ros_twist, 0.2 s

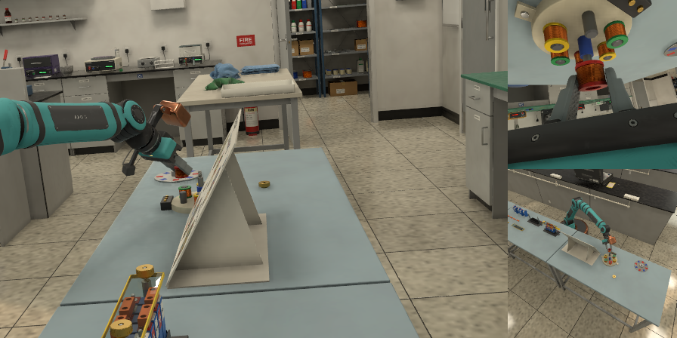R 633 885 110, 54 49 -68, -67 74 0, 34. Base. Camera 655 -787 488, 10 97 -23, 99 -12 -8

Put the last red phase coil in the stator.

twist: {linear: {x: -0.007, y: 0.020, z: -0.085}, angular: {x: 0.01, y: -0.01, z: -0.07}}
gripper: {position: 0.000}
cmd_vel: {linear: {x: 0.000, y: 0.000}, angular: {z: 0.00}}
